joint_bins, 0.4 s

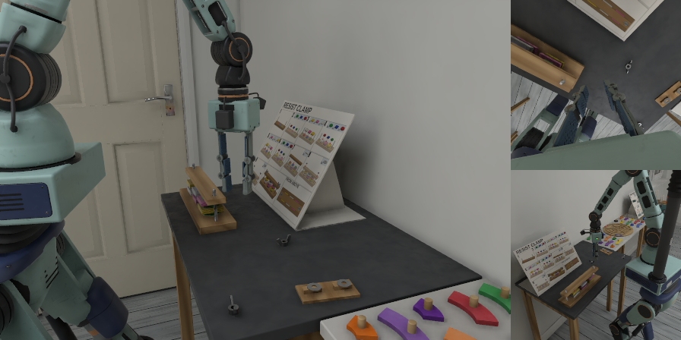R joints -5 23 13 127 -9 31 -34, 390 114 132, 0 1 -100, 86 -52 -1, 38. Torso joints 380. Base. Camera 355 -714 386, 9 96 -26, 99 -10 -3

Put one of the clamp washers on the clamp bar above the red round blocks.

154 143 109 114 138 127 135 70 128 128 128 128
